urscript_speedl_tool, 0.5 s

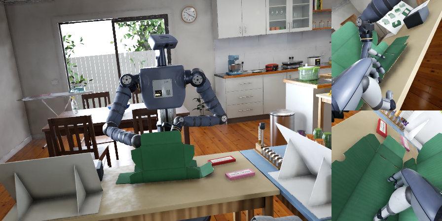R -80 645 1371, 1 100 -2, 99 -1 -11, 65, tips 13 -9 124, 14 97 126, 7 45 63, -10 43 56, -22 42 51. L -47 608 1570, -15 96 -25, 49 29 82, 29, tips 16 -16 107, 16 -78 107, 6 -44 74, -10 -40 66, -21 -39 59. Base. Camera 659, -2 21 98, 100 9 0

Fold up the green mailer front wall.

speedl(in_tool([0.000, 0.000, 0.000, 0.00, 0.00, 0.00]), a=5) # right
rq_move(123) # right
set_thumb([0.000, 0.000, 0.000]) # right
set_index([0.000, 0.000, 0.000]) # right
set_middle([0.000, 0.000, 0.000]) # right
set_ring([0.000, 0.000, 0.000]) # right
set_little([0.000, 0.000, 0.000]) # right
speedl(in_tool([-0.002, 0.025, -0.003, -0.03, 0.00, 0.01]), a=5) # left
rq_move(178) # left
set_thumb([0.000, 0.000, 0.000]) # left
set_index([0.000, 0.000, 0.000]) # left
set_middle([0.000, 0.000, 0.000]) # left
set_ring([0.000, 0.000, 0.000]) # left
set_little([0.000, 0.000, 0.000]) # left
set_base([0.000, 0.000, 0.000])
